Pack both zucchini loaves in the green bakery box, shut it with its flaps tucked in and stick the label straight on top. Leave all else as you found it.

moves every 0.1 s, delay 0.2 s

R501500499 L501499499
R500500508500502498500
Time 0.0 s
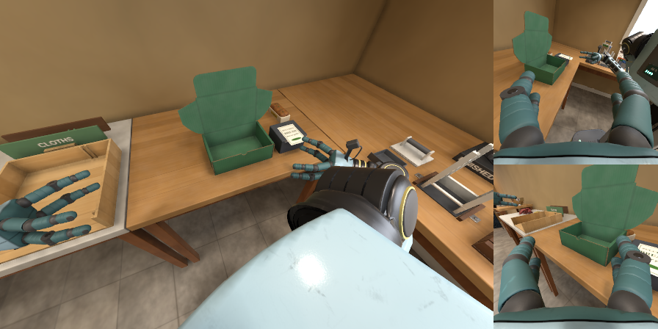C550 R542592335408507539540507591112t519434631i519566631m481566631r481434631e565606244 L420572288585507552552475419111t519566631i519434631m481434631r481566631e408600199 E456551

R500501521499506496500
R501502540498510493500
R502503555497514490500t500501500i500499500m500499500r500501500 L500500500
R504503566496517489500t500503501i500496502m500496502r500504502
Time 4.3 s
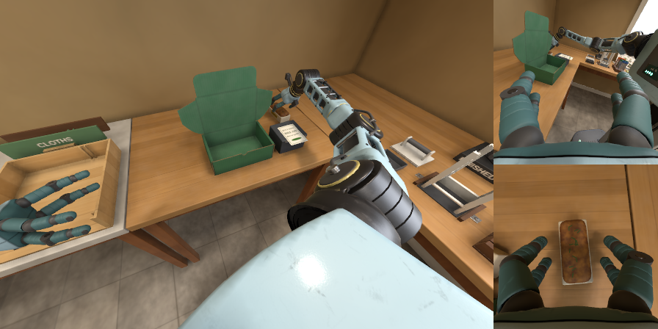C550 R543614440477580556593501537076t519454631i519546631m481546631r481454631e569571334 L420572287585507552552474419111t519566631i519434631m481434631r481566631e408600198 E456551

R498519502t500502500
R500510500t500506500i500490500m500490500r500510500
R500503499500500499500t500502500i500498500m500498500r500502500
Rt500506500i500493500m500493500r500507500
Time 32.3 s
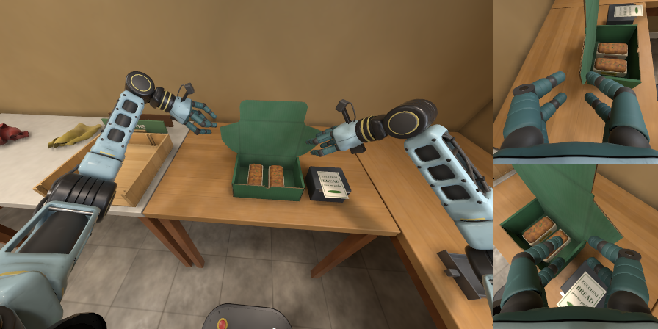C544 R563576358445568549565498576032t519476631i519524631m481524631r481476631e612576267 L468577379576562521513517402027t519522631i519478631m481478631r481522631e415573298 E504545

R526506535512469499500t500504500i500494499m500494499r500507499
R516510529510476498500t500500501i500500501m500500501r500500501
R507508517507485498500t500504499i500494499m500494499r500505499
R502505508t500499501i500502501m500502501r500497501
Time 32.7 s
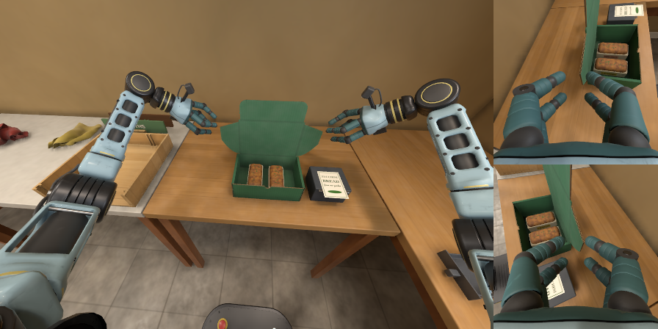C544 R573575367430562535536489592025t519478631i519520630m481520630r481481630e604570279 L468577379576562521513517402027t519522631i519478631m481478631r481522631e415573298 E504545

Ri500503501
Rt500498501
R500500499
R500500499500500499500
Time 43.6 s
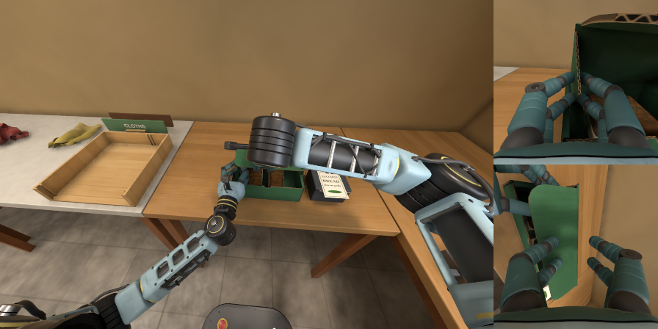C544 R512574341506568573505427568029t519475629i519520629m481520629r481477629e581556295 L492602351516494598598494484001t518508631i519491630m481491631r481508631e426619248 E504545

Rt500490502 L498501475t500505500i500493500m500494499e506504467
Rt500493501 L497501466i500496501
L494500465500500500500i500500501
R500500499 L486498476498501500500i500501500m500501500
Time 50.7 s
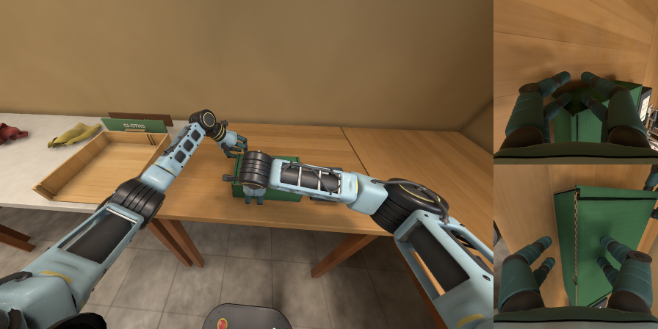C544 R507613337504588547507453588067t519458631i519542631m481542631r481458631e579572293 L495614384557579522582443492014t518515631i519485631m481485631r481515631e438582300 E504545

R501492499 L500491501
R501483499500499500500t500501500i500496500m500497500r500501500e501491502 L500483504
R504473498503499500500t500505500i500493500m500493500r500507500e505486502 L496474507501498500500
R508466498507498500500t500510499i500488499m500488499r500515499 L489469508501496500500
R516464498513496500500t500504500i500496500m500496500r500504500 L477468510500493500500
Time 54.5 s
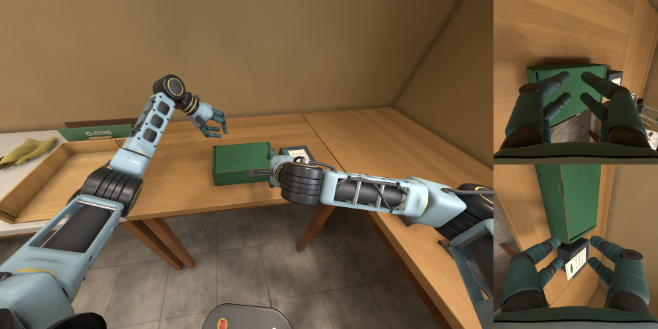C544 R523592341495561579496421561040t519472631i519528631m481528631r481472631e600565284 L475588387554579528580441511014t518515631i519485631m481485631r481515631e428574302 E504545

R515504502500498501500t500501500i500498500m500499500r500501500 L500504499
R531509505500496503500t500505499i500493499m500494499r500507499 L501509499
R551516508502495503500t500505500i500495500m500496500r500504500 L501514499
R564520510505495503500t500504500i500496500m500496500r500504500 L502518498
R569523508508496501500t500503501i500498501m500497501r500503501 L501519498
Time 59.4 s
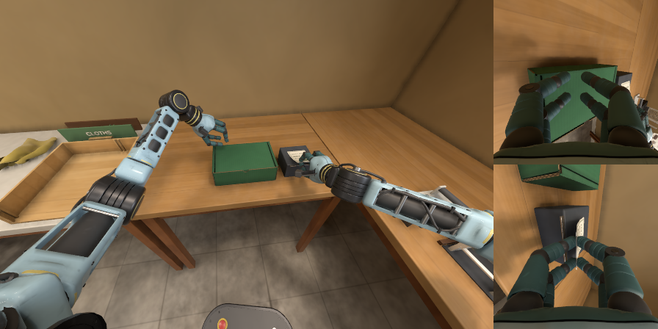C544 R554600358488549586493413549000t519496630i519507631m481507630r481495630e619565262 L475598387554579528580441511014t518515631i519485631m481485631r481515631e427579300 E504545

R492462501
R480471503e491492518
R466482506501500500500e483497529
R453491509e474503538
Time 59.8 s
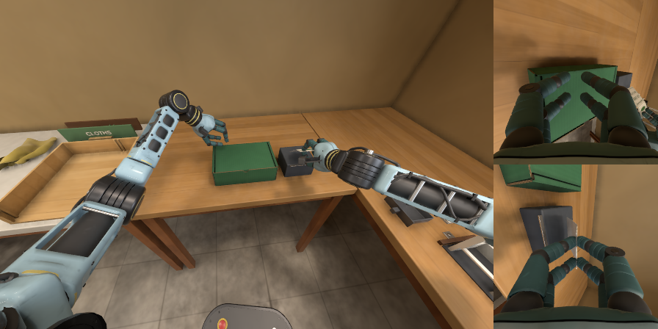C544 R551588359488550586493413549000t519496630i519507631m481507630r481495630e619562264 L475599387554579528580441511014t518515631i519485631m481485631r481515631e427579300 E504545

R446497510e467506542
R443499510502500500500e462508542
R443500509e460507539
R444500508e458506536
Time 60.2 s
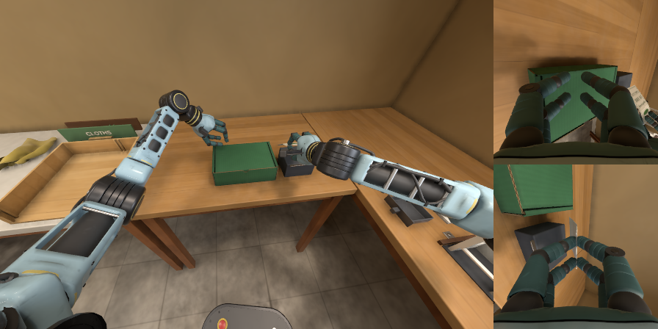C544 R537586362488549586493413549000t519496630i519507631m481507630r481495630e610563276 L475599387554579528580441511014t518515631i519485631m481485631r481515631e427578300 E504545

R445499509e455503534
R445498509
R445498509500500500500
R444499508
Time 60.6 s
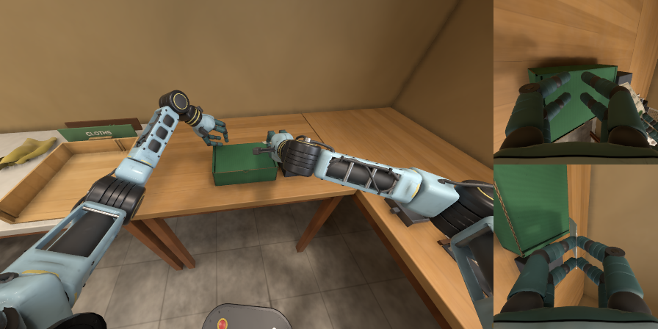C544 R517586366488548587493412548000t519496630i519507631m481507630r481495630e596564287 L475599387554579528580441511014t518515631i519485631m481485631r481515631e428578300 E504545

R448501507499500500500
R453502506499500500500
R465502504e465498511
hold
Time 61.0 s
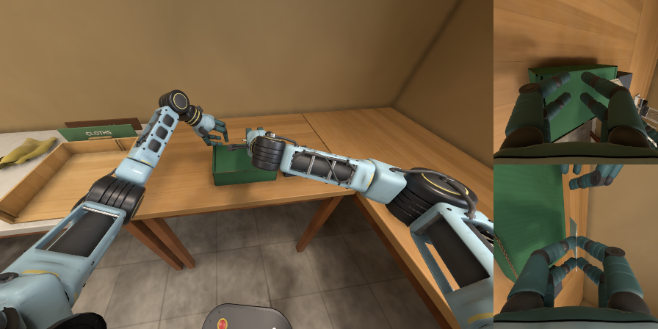C544 R502587368489549586493413549000t519496630i519507631m481507630r481495630e580565294 L475599387554579528580441511014t518515631i519485631m481485631r481515631e428579300 E504545

R492500500
hold
hold
hold
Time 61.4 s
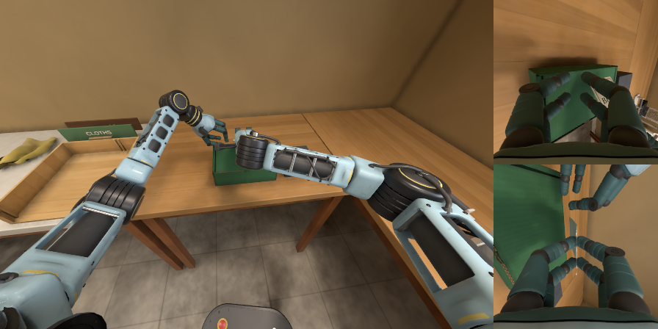C544 R497587369489549586493413549000t519496630i519507631m481507630r481495630e575564296 L475599387554579528580441511014t518515631i519485631m481485631r481515631e428579300 E504545

hold
hold
R501499499
R502499499
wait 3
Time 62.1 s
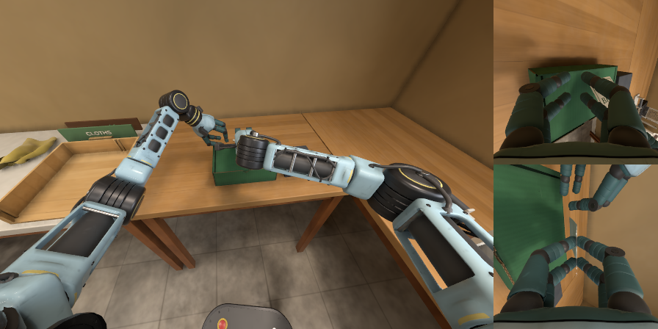C544 R497587369489549586493413549000t519496630i519507631m481507630r481495630e575564296 L475599387554579528580441511014t518515631i519485631m481485631r481515631e428579300 E504545

R501504498499500500500 L501499499501500499500
R501509498t500507497m500485492r500511495
R501514497
R501517496
R502518493499500500500
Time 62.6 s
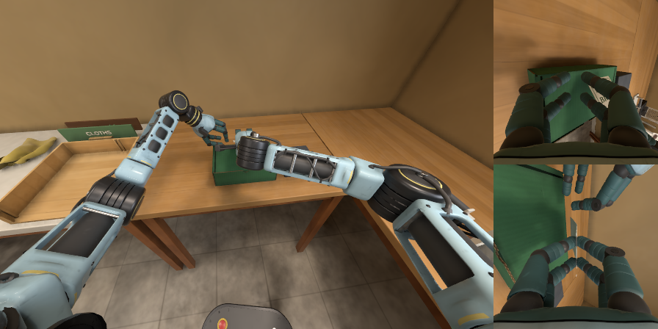C544 R497590369489550586493414550000t519496630i519507631m481507630r481495630e576565295 L475599387555578529580440510014t518515631i519485631m481485631r481515631e428579300 E504545

R502519491498500500500 L502499499
R502518490495500500500 L509499500
R502516491491500499500 L518499501
R501514492487500499500 L529499502
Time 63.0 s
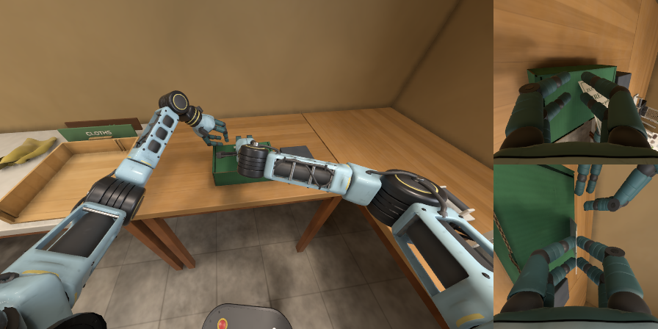C544 R498596366489553584493415552000t519496630i519507631m481507630r481495630e576568295 L476599387555578529580440510014t518515631i519485631m481485631r481515631e428579300 E504545

R501513494485500498500 L536500503
R501512495483500498500 L538501503
R501511497483500498500 L537502503
R501511497482500498500 L532505502
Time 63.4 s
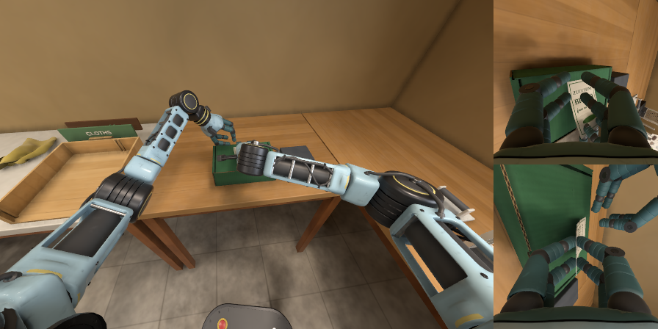C544 R498601364490566574491425566000t519496630i519507631m481507630r481495630e575569295 L487599389555578528580440510014t518515631i519485631m481485631r481515631e434577302 E504545

R500510498482500498500e487493504 L526507502
R500508498484500498500 L518509501
R500506498488500498500 L511511500
R500503497492500499500 L506512499
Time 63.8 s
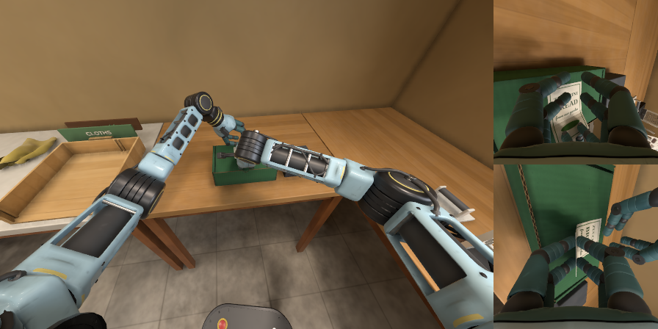C544 R498605364492578562490437577000t519495630i519507631m481507630r481495630e571567296 L495601390555579528580440510014t518515631i519485631m481485631r481515631e440575303 E504545

L503511498
L502509498
L501506498
hold
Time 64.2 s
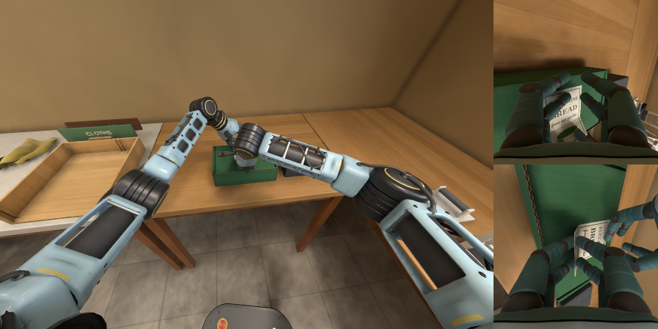C544 R498606363492582556489443582000t519495631i519507631m481507630r481495630e570566296 L496605390555578529580440510014t518515631i519485631m481486631r481515631e441577302 E504545

Lm500496501
L501502499
Lm500494502
Lm500492502
Lm500491503
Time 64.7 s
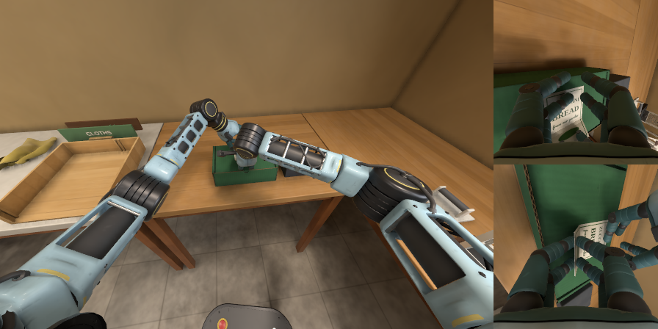C544 R498606363492582556489443582000t519495631i519507631m481507630r481495630e570566296 L496606390555578529580440510014t518515631i519485631m481489629r481515631e442577303 E504545

R500498500t500504498i500492496m500492496r500506497 Lm500490503
R500497502t500501500i500501500m500501500r500501500
R500496504t500498500i500502500m500502500r500498500 Lm500489504
R500496504t500496500i500504500m500504500r500496500 Lm500488504
Rt500489500i500508500m500509500r500490500 Lm500488504
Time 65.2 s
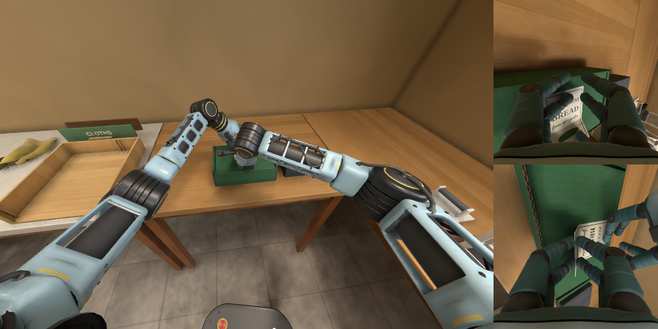C544 R498605364492582556489443582000t519495631i519509631m481508631r481494630e569566297 L496605390555578529580440510014t518515631i519485631m481489629r481515631e442577303 E504545

Rt500488500i500507500m500507500r500489500 Lm500487504
R501499499t500489500r500489500
R501499497t500493500r500493500 Lm500486504
R501499496r500495500 Lm500485504
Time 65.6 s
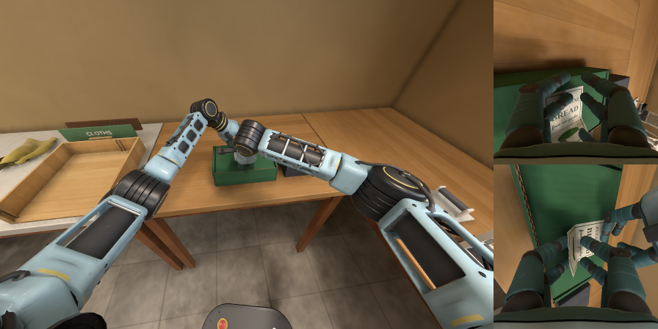C544 R498605365492582556490443582017t519483631i519515631m481515630r481483630e569566297 L496605390555578529579440510014t518515631i519485631m481488630r481515631e442577303 E504545

Rt500502499i500495499m500496499r500504499 L500502498
R501498495t500508498i500489497m500490497r500512497 Lm500484505
Rt500512496i500484493m500485494r500518494 Lm500483505
R501498495r500514495 Lm500482505
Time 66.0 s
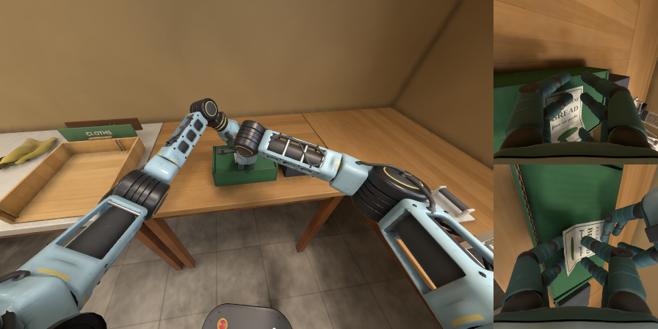C544 R498605365492582556490443582013t519483630i519512630m481512630r481484630e569566296 L496605390555578528579440510014t518515631i519485631m481488630r481515631e442577303 E504545

Rt500506498i500493497m500493497
Rt500501501i500500501m500499501r500503499 Lm500481505
R500497496t500499501i500502502m500502502r500501500
R500498496t500497502i500503502m500503502r500498501 Lm500480505
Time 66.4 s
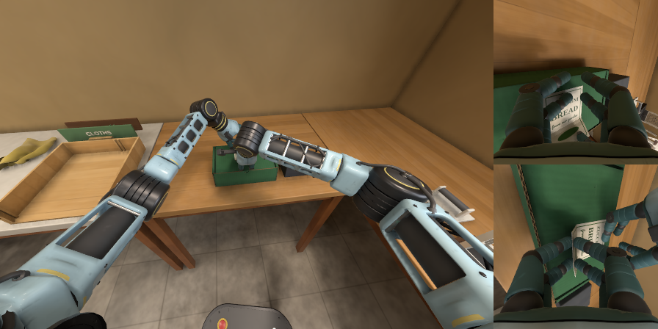C544 R498605364492582556490443582000t519490629i519504627m481505627r481491629e569566296 L496605390555578528579440511014t518515631i519485631m481488630r481515631e441577303 E504545

R500498496i500504502m500504502r500498501
Rt500499501i500503502 Lm500480504
R500498496 Lm500479504
Ri500502501m500502501
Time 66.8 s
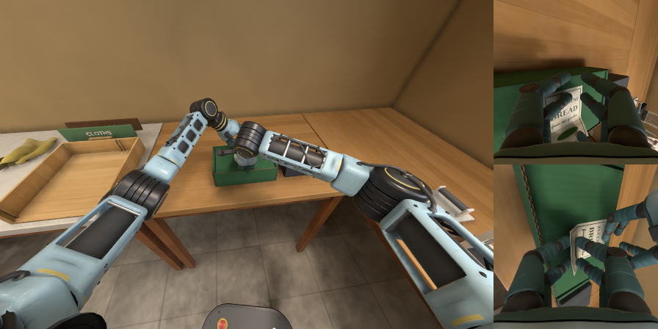C544 R498605363492582556490443582005t519487631i519508630m481509629r481488630e569566296 L496605390555578528579440510014t518515631i519485631m481487631r481515631e441577303 E504545

Lm500478504
R501499497t500499500m500502501r500499500
R501499497i500501501 Lm500477504
hold
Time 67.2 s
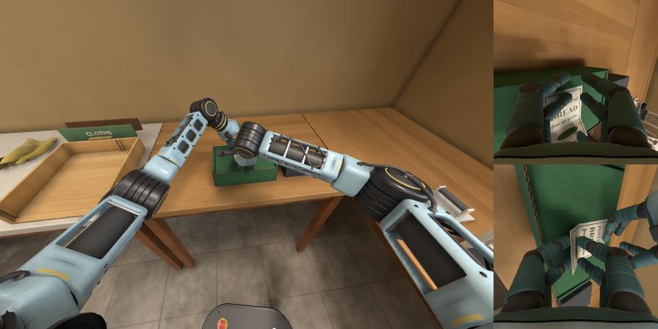C544 R498605363492582556490443582006t519487631i519509630m481510630r481488631e570566296 L496605390555578528579440511014t518515631i519485631m481487631r481515631e441577303 E504545

R500498497t500497500i500507501m500506501r500496500 Lm500477504
Lm500476504
R500498497i500505500r500496500
Rm500502500r500497500
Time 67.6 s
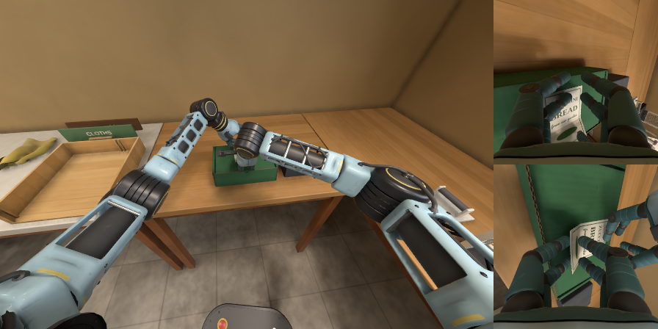C544 R498605363492582556489443582013t519485631i519514631m481514631r481485631e570566296 L496605390555578528579440510014t518515631i519485631m481487631r481515631e441577303 E504545

Lm500475504
R500499498r500498500
hold
Lm500475504
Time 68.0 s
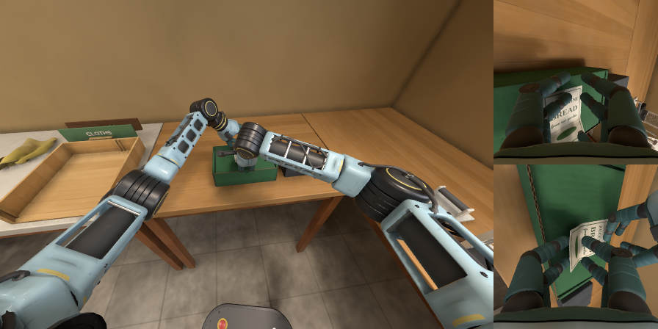C544 R498605362492582556489443582016t519484631i519516631m481516631r481483631e570566296 L496605390555578528579440511014t518515631i519485631m481486631r481515631e441577303 E504545

Rr500501500 Lm500474504
hold
hold
hold
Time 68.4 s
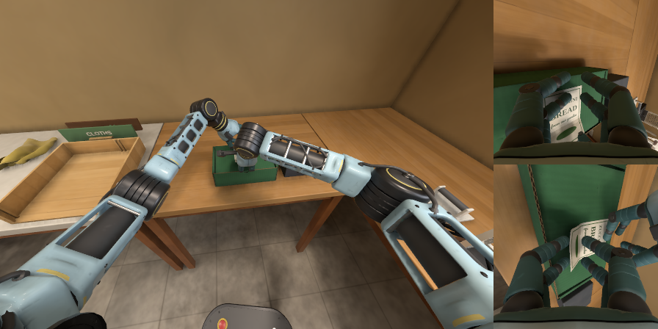C544 R498605362492582556490443582016t519484631i519516631m481516631r481483631e570566297 L496605390555578529579440510014t518515631i519485631m481486631r481515631e441577303 E504545

R499500500
Lm500473504
hold
hold
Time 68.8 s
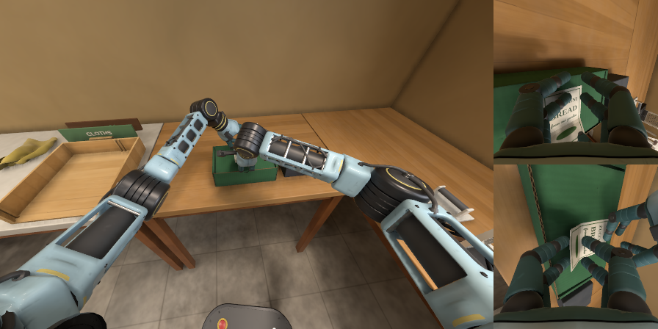C544 R498605362492582556490443582016t519484631i519516631m481516631r481483631e570566297 L496605390555578529579440510014t518515631i519485631m481486631r481515631e441577303 E504545

R501498494501500500500 L499504499500499501500
R502497487
R503497479502499499500
R503500474 Lm500472503
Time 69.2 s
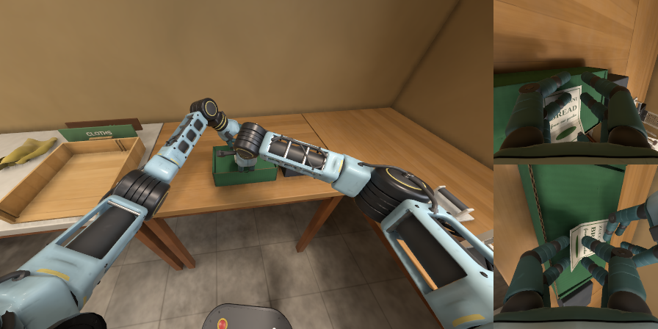C544 R498604361492582557490443581016t519484631i519516631m481516631r481483631e571566296 L496605390555578529579440511014t518515631i519485631m481486631r481515631e442577303 E504545

R504504471503500500500
R503508470505500501500 L498504499
R503514474508500501500e516509494 L498504499
R502520479510500501500
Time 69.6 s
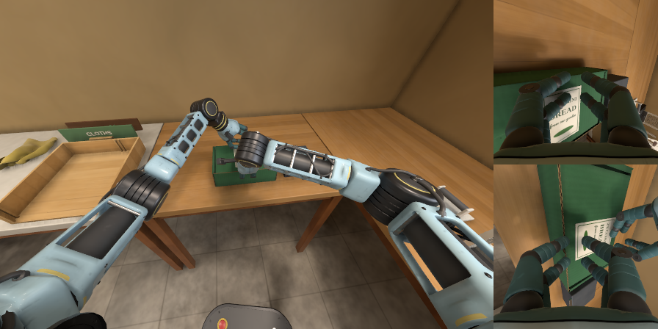C544 R499605353492580560489440579016t519484631i519516631m481516631r481484631e576568295 L496605390555578529579440511014t518515631i519485631m481485631r481515631e441577303 E504545

R501525487510500501500 L499503495
R500526493509500501500 L499504489m500473504
R499524499507500501500 L500504482
R499518502 L501505475m500476503
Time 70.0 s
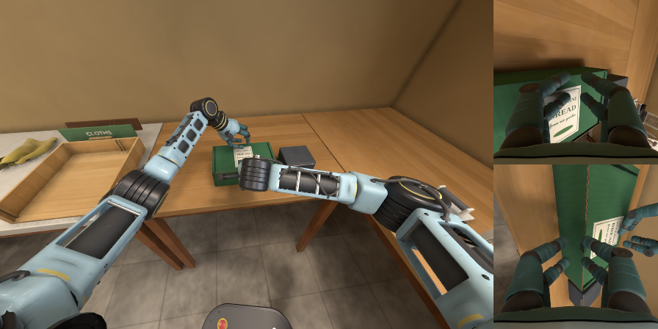C544 R500612347491572569490431571016t519484631i519516631m481516631r481484631e579572293 L497604389555578529579440511014t518515631i519485631m481483631r481515631e441578303 E504545

R500511502 L503506470m500476503e482523488
L504506466m500477503
R500502500 L505506464m500478503
L505506463m500479503
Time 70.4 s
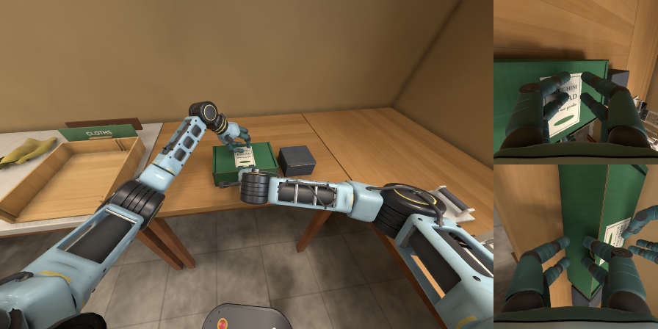C544 R500616348491570571490429569016t519484631i519516631m481516631r481484631e580575292 L497604381554578530580440511014t518515631i519485631m481482632r481515631e436584299 E504545

L505506467m500480503
L505506471m500481503
L504506476m500482503
L503506480
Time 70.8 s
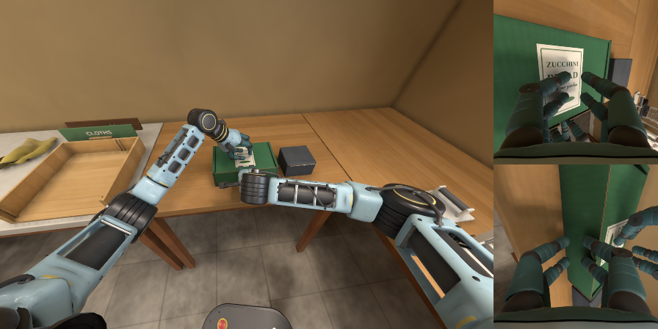C544 R500616348491570571490429570016t519484631i519516631m481516631r481484631e580575292 L499604370555578530580440511014t518515631i519485631m481481632r481515631e431590295 E504545

L502505486m500483503
Lm500483503
Lm500484503
hold
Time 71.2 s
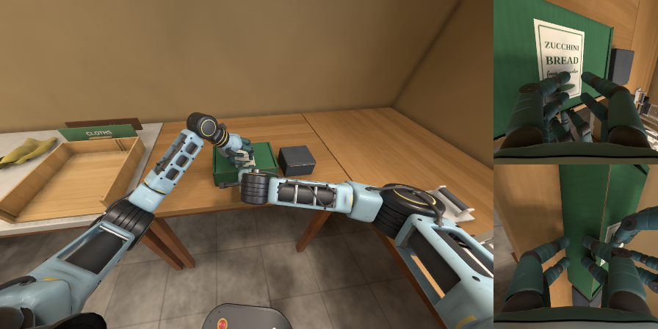C544 R500616348491570571490429570016t519484631i519516631m481516631r481484631e580575292 L499604367555578530580440511014t518515631i519485631m481482632r481515631e430593293 E504545

Lm500485503
hold
L501505497m500486503
L502505495
L502505494m500487503
R501500500m500501500 L502504492
L501499493m500487503
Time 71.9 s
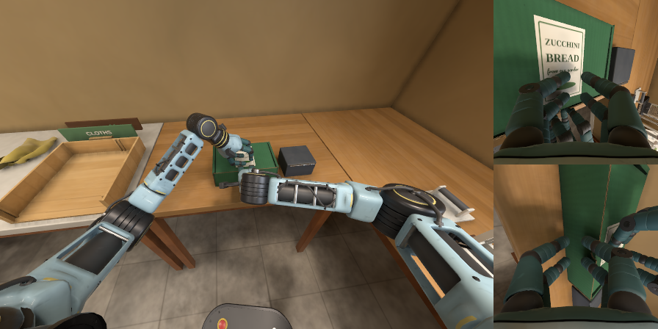C544 R500616348491570571490429570016t519484631i519516631m481516631r481484631e580575292 L499605366555578529580440511014t518515631i519485631m481483632r481515631e430593293 E504545

L501491495m500487503
R504497497 L495483497501500500500t500503501i500497501m500484503r500503500
R509491492 L485479498502500500500t500503500i500497500
R518484489499499502500t500493500i500508500m500508500r500494500 L473480497504501501500t500510500i500490500m500491498r500510499
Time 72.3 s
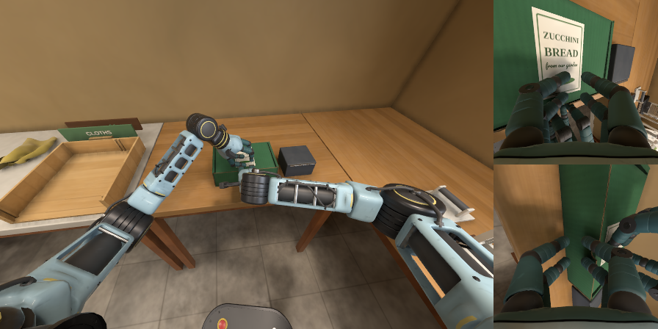C544 R500616348491570571490429570016t519484631i519516631m481516631r481484631e580575292 L499603364554579529580441511015t518516631i519484631m481475634r481515631e429593292 E504545

R528478490498498503500i500507500m500507500e533488490 L463483495505502501500m500502497r500509500
R539474495497498505500t500489500i500511500m500511500r500489500e544484484 L455487493506502501500t500509500i500490500m500502497r500510500
R548471499496497507500t500490500i500511500m500510500r500489500 L450489492506502501500t500509500i500490500m500500498r500510500
R556468501495496508500t500491500i500510500m500510500r500489500 L445488490506502501500t500510500i500489500m500494499r500511500
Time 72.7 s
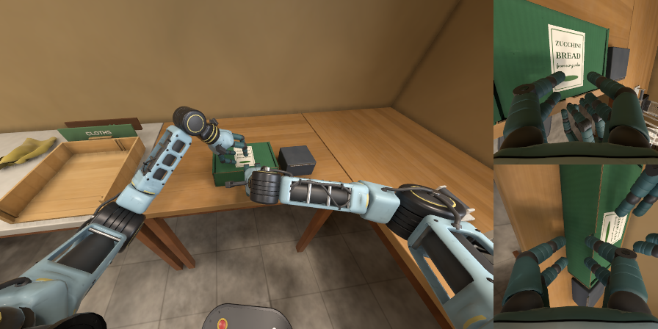C544 R508611345487571569491430571030t519476631i519523631m481523631r481477631e589572289 L489597363554577532580441507034t519525631i519475631m481470632r481525631e422593290 E504545

R564463500495496509500t500489500i500512500m500511500r500488500 L442486487506503501500t500510500i500490500m500492500r500511500
R570459500496496510500t500492500m500509500 L438482484506503502500
R573457499498496511500 L435480481506503502500m500496500r500504500
R569460499499496510500 L439480482506503502500
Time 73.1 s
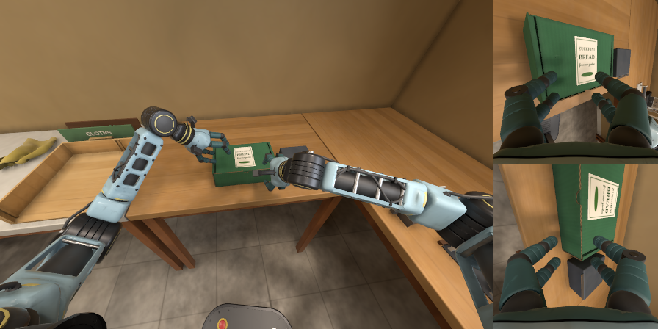C544 R526600346478573565495433574056t519464631i519536631m481535631r481464632e608566277 L471593360555575536581441501056t518537631i519464631m481464631r481536631e410593283 E504545

R558466499500497508500 L448484485505503502500
R542476499500498506500 L463489489504502501500
R524486500 L479494494
R510494500
